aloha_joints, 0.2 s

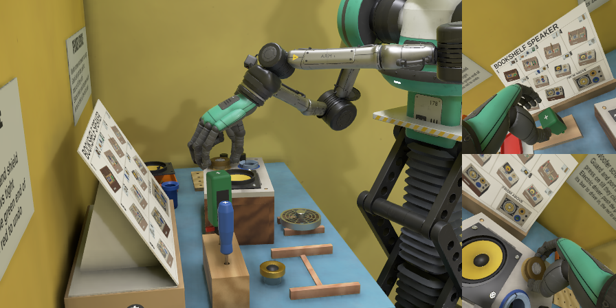R joints -7 23 5 126 5 -86 33, 411 -325 154, 0 1 -100, 89 -45 0, 44, tips 16 17 124, 24 76 126, 6 76 125, -10 42 56, -22 42 51. L joints 88 19 -94 81 59 -56 58, 574 -55 258, 0 -11 -99, -96 28 -3, 56, tips 15 -11 124, 21 -82 125, 4 -82 125, -13 -83 122, -28 -84 109. Torso joints 373. Base. Camera 1107 858 593, -50 -81 -30, -85 53 -2
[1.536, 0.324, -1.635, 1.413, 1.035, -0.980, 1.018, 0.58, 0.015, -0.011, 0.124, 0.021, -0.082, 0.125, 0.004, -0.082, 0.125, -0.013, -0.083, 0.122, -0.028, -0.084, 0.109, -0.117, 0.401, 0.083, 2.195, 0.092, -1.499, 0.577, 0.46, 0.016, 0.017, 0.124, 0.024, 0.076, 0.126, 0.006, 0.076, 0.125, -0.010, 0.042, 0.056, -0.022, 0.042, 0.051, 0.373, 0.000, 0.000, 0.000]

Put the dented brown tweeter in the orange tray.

[1.536, 0.325, -1.635, 1.415, 1.034, -0.979, 1.019, 0.58, 0.015, -0.011, 0.124, 0.021, -0.082, 0.125, 0.004, -0.083, 0.125, -0.013, -0.082, 0.122, -0.028, -0.084, 0.109, -0.108, 0.405, 0.088, 2.210, 0.099, -1.523, 0.573, 0.31, 0.016, 0.037, 0.120, 0.023, 0.066, 0.123, 0.006, 0.065, 0.123, -0.011, 0.043, 0.056, -0.021, 0.041, 0.052, 0.373, 0.000, 0.000, 0.000]
